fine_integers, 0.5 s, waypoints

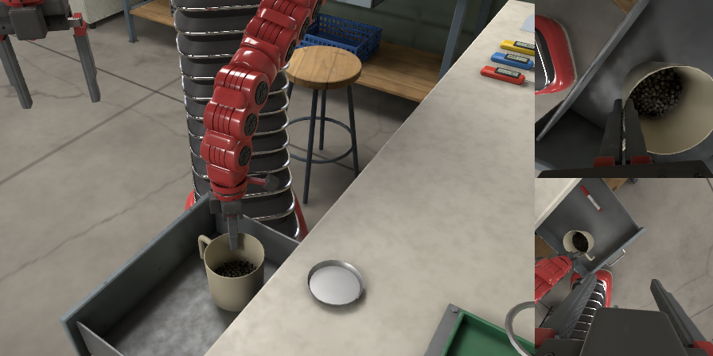R 645 -322 498, 0 0 -100, 0 -100 0, 80. L 579 -93 84, 4 0 -100, 100 0 4, 3. Camera 1273 -143 840, -75 13 -64, 18 98 0
64453,-32161,49801,-31394,13,17,8000,57946,-9294,8416,22033,21951,500,286

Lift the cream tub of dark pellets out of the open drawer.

64507,-32171,49803,-31399,32,-1,8000,61599,-7844,22854,26921,16331,1390,0
